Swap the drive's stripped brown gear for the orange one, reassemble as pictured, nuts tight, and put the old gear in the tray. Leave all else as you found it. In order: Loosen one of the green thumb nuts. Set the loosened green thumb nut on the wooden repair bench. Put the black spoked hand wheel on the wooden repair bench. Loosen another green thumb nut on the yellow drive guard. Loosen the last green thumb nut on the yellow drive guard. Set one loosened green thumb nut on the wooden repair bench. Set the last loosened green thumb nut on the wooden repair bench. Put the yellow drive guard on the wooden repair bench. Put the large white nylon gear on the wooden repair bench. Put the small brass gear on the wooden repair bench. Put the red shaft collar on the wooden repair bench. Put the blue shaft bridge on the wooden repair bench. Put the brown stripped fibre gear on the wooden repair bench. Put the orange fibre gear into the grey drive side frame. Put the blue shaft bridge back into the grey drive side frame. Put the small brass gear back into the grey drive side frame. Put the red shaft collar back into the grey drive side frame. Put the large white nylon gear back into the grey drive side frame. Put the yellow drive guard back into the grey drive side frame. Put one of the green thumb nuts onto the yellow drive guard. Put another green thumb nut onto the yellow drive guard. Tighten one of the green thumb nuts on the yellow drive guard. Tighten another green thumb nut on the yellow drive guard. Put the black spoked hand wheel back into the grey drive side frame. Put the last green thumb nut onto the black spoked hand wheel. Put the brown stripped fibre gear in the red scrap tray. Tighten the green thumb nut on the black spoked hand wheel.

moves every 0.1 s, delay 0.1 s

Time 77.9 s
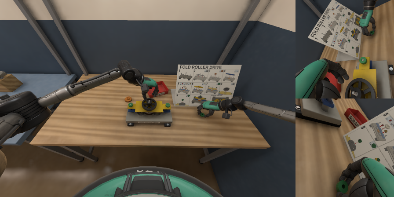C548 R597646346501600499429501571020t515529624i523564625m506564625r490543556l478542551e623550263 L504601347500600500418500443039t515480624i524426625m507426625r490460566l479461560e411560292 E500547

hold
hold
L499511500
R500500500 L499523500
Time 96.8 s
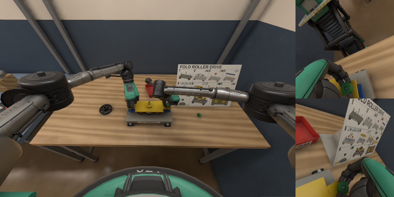C548 R533619347500600500575499567020t515528624i524562625m507564625r490541561l479539555e590553297 L475620347499600501463499593019t515471624i524437625m506436625r490460561l479460556e429551303 E500547

R500500500499445501500r500501497l500501498 L500500500500445499500t502482495r500500497l500500498
R501500500499445501500e536483475 L499500500501445499500e449498473
R501500500500445501500 L499500500501445499500i499508498r500499498l500500498
R501500500500448501500i498492498r499501499l500501499 L499500500501448499500
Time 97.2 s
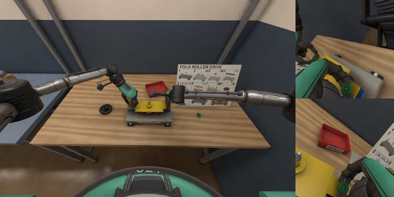C548 R533619347501600499505501600020t515528624i524562625m507564625r490541558l479540553e606546288 L474620347499600500408499538020t515471624i524437625m506436625r491460558l479460553e408551294 E500547

R501501500500455501500e512481490 L499500500500455500500e472488480
R501501500500460501500 L499501501500460500500r499499499l500499499
R502500500500464501500r500501499l500501499 L499501501501463500500
R502500501499467501500 L499501500501466500500
